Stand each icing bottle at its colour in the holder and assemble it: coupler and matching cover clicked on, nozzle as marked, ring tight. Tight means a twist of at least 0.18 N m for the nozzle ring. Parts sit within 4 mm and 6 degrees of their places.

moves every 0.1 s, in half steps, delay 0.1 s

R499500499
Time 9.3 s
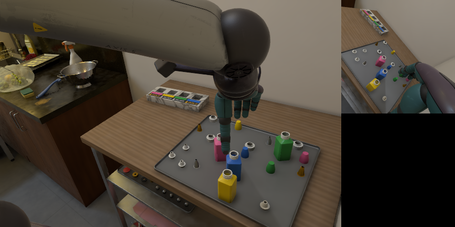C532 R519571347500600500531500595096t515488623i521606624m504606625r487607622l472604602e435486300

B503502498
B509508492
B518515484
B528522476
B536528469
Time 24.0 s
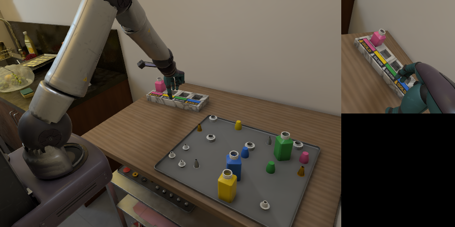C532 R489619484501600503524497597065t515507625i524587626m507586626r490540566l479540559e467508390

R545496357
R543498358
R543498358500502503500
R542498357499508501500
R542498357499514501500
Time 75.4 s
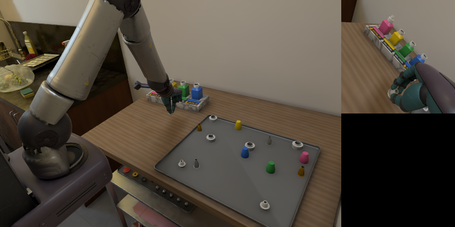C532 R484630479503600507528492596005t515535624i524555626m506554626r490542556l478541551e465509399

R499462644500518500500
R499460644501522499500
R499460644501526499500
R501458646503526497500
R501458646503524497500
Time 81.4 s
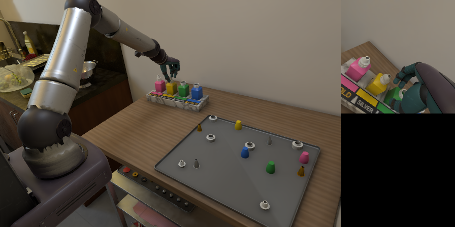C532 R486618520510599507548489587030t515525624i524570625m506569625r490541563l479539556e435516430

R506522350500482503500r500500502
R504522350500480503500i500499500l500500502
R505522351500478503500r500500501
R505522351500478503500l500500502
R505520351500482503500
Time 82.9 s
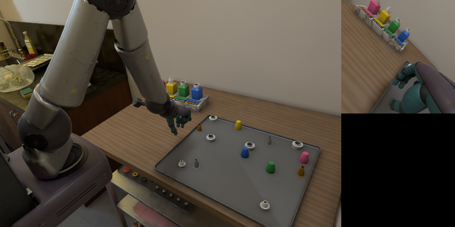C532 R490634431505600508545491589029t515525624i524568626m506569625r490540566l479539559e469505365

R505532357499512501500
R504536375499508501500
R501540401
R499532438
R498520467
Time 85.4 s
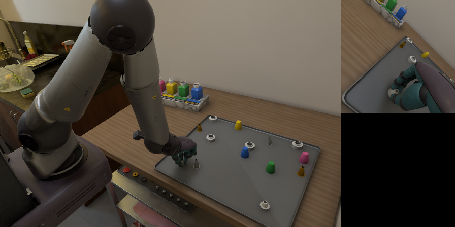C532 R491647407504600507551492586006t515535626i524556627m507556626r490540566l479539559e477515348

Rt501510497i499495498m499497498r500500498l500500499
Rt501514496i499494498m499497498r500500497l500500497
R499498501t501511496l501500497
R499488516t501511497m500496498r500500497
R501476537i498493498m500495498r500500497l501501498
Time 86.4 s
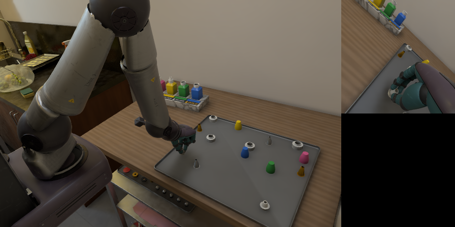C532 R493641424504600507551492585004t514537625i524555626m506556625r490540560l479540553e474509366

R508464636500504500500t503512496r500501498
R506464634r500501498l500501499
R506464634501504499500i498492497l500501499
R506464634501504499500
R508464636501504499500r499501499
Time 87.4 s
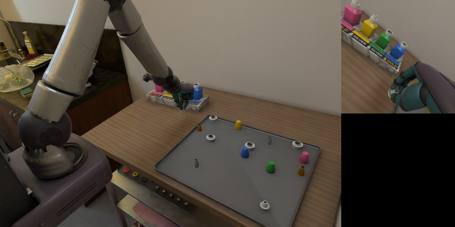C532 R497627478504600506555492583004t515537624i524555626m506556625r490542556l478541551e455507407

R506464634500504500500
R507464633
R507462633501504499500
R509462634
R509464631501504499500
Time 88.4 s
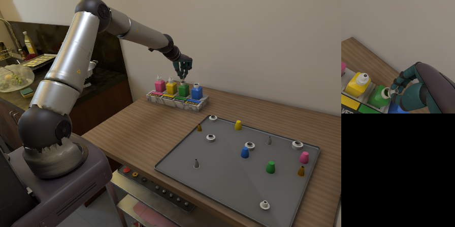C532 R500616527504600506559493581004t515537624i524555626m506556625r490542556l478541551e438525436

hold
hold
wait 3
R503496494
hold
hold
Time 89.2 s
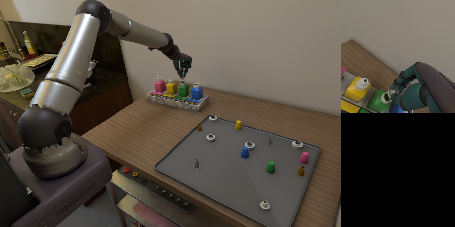C532 R500615527505600506559492581004t515537624i524555626m506556625r490542556l478541551e438525436

hold
hold
R498506493500500497500
R497514492498500493500
R497518492498500493500
R497520494500500494500
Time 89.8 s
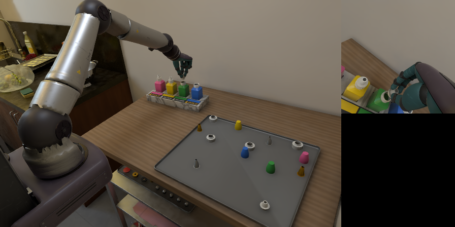C532 R500617527507600506558491581004t515537624i524555626m506556625r490542556l478541551e437525437

R501518496
R501518496
R500516497
R500514497
hold
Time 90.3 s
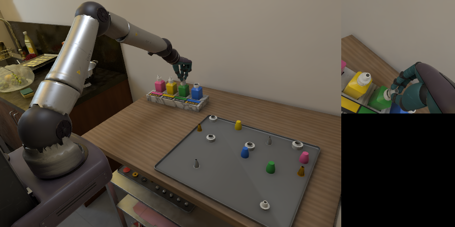C532 R500621526509599506558490581004t515537624i524555626m506556625r490542556l478541551e436527438

hold
hold
hold
R500502497t504518494i497488496m500492497
R500506497t504521492i497487495m499490496
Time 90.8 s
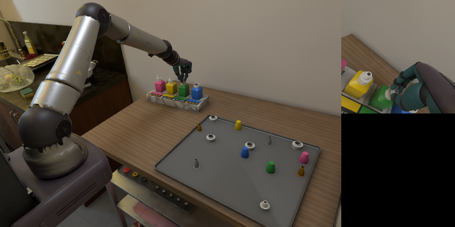C532 R500622526509599506558490581004t515537624i524555626m506556625r490542556l478541551e437527438

R500510497t504522491i497486494m499490495
R500516497
R500518497
R499522496
R499528496
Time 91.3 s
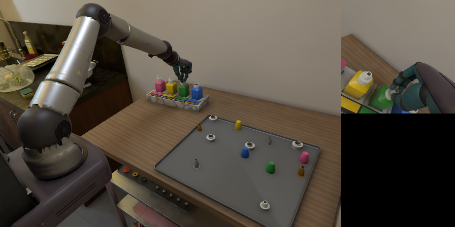C532 R500622527509599507558489581002t515537624i526554625m506554625r490542556l478541551e437528438

R499532496
R501498499500500500500t503522492i496490496
R500498497
hold
hold
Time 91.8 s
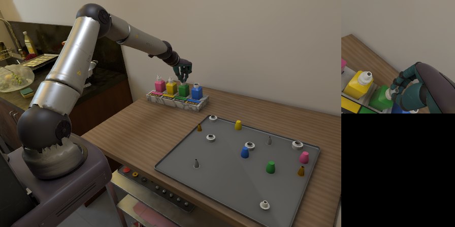C532 R500622527509599507558489580002t514538624i525555626m506554625r490542556l478541551e437528438

hold
hold
R499498496497500500500t502514495i497491497m500494497
Rt501504499i499497499m500498499
R499496496t500499500i500501500m500501500
R500492494t500497500i500503500m500504500
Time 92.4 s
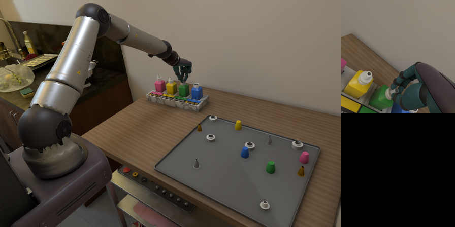C532 R500622527509599506558490581004t514536625i525556626m506555625r490542556l478541551e436528438

R505478480t500495500i501507500m500506500r500500501
R512464459t501487500i500513500m500514500r500498503l501498503
R522468423t501490500i500513499m500510500r500498506l501498505
R530484392i498508499r500499504l500499504
R536502371t500499500i498501499l500500502
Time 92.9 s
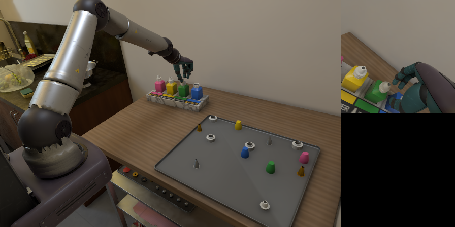C532 R503617517509599506558490581029t515525624i525571625m506568625r490540561l479539555e439520432

R539514362i499498500r500500502l500500502
R538518361
R536520359r500500502
R536520359i500499500r500500502l500500502
R538520358r500500502
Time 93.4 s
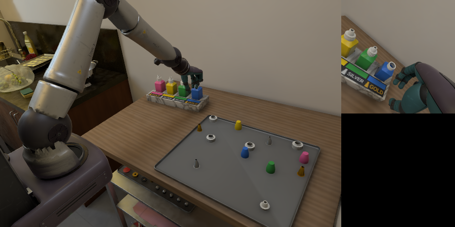C532 R511621489509599506558490580028t515525625i524569625m506568625r490541564l478539558e453510413

R539520359501506501500r500500502
R538520361500510503500l501500501
R538520361500514503500
R538520361500514503500
R539520359501516501500
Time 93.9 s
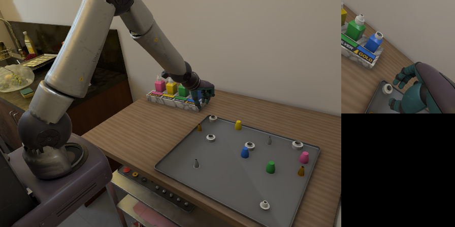C532 R519626461509599505564490577028t515525625i524568625m506568625r490541566l479539559e465507393

R538520358501516501500
R536520359501516501500
R536522359500516503500
R538522361500516503500
R538522361500516503500
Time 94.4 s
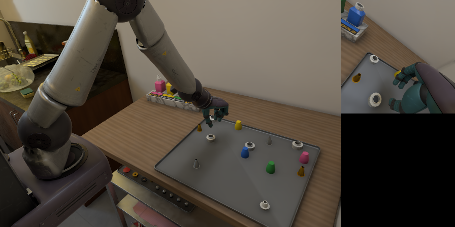C532 R527630433508600505572491569028t515525625i524568625m506568625r490541566l479539559e472508372

R538522361501516501500
R538520361501516501500
R538520361501516501500
R536520359501514501500
R538520361500516500500
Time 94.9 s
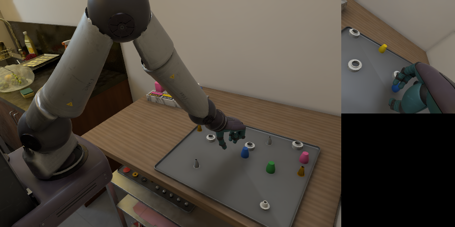C532 R535634405508600505579491561028t515525625i524568625m506568625r490541566l479539559e475513349

R536520359499516501500
R538520361499516501500
R538520361501516501500
R536522359501516501500
R535520364501514501500
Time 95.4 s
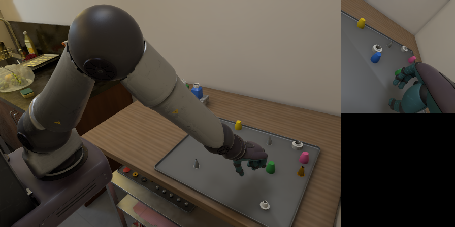C532 R543639377507600504585492552028t515525625i524568625m506568625r490541566l479539559e472521327

R532518375
R527514395
R517510430
R508504463
hold
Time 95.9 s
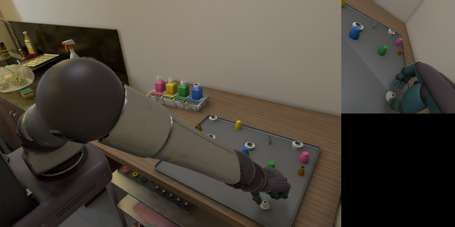C532 R548642358507600504587492548028t515525625i524568625m506568625r490541566l479539559e467530312

hold
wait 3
R497500503
R496500504
hold
hold
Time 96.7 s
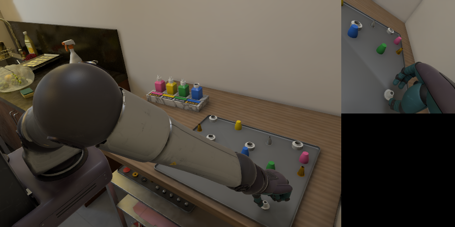C532 R548642358507600504587492548028t515525625i524568625m506568625r490541566l479539559e467530312

hold
R500508503t500505500i500496500m501496500
R501516504t500506500
R501522504i500495500m500496500
R500522503t500505500i500495500m500495500
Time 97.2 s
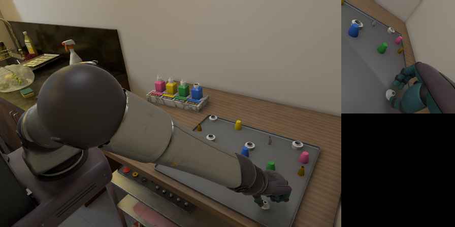C532 R548644358507600504587492548019t515530625i524564625m507565625r490541566l479539559e468531312

R499518501t500505500i500495500
R497512500t500505500i500495500m500495500
Rt500505500i500495500m500495500
R497502500t500505500i500495500m500495500
Rt500501500i500495500m500499500
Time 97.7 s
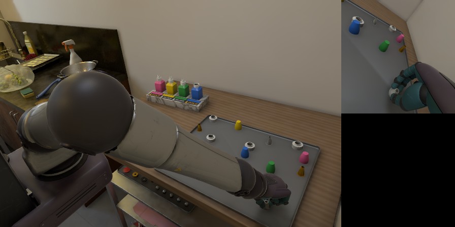C532 R548647359507600504587492548007t515536625i524557626m506558626r490541566l479539559e469533312

Rt500504498i499498499m500499499
Rt500509497i499497498m500497498r500500498l500500499
Rt501511496m499495498r500500497l500500497
R497498503t501508498i499497499l501500497
R495488520r500500497
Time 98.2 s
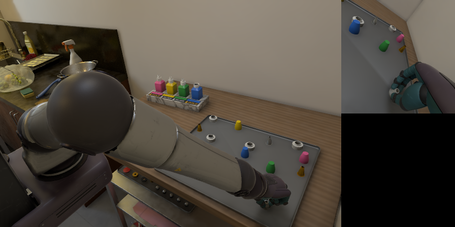C532 R548647358507600504587492548005t515538624i524557625m506558625r490541563l479539557e469533312

R491476541i499496499m500495498r500500497l501501498
R484468577499498499500l500500498
R479468605499496499500t500508497r500500497l500500498
R473470625500492500500l500500498
R472472635500490500500t500509497r500501497l500501498
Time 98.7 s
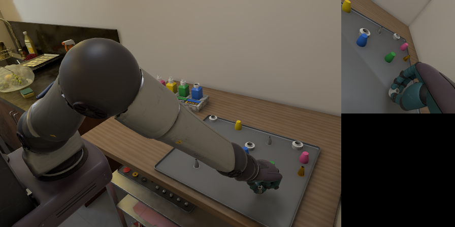C532 R545642373507600504586492550004t515538624i524556625m506558625r490540559l479540554e473524325

R469472638500488500500l500501498
R469472640500486500500r500501498
R469472640500486500500r500501498l500501499
R469472640500486500500i499496498l500501499
R468472639500486500500r500501499
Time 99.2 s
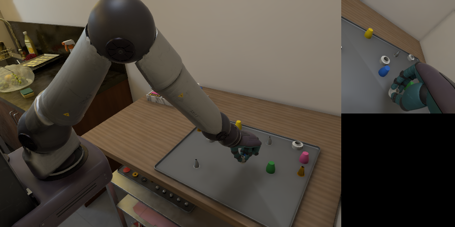C532 R540637402506600505581492558004t515538624i524556625m506558625r490542556l478541551e477515348

R468472639500486500500
R468472639500486500500t501510497i499496499m500494498r500501500
R469472640500486500500m500494497
R471472639500488500500
R468472639501488499500t500510497i499495498
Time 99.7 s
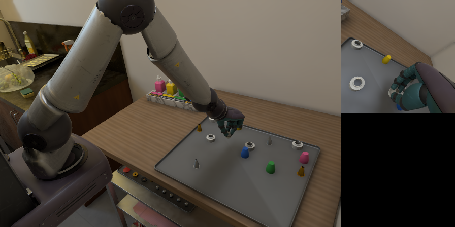C532 R534632430505600505576493565004t515538624i524556625m506558625r490543556l478542551e475511370

R468472639501486499500
R468472639501486499500
R471472639500486500500
R471472639500488500500
R471472639500490500500
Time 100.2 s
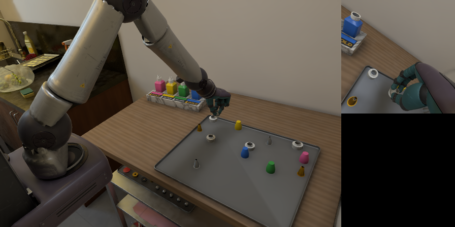C532 R528626458505600506569492572004t515538624i524556625m506558625r490543556l478542551e470510391

R468472639501492499500
R468472639
R468472639
R471472639
R471472639
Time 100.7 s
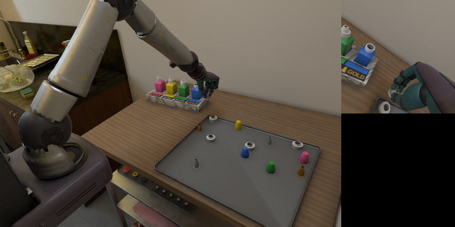C532 R523621486505600506567492574004t515538624i524556625m506558625r490543556l478542551e460513411

R471470639
R469472635
R472474623
R476478602
R484484568e474536544
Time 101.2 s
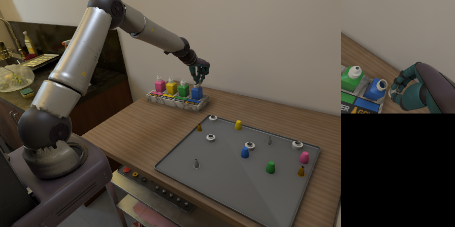C532 R517616513505600506567492574004t515538624i524556625m506558625r490543556l478542551e450522428

Re483522526
hold
hold
hold
hold
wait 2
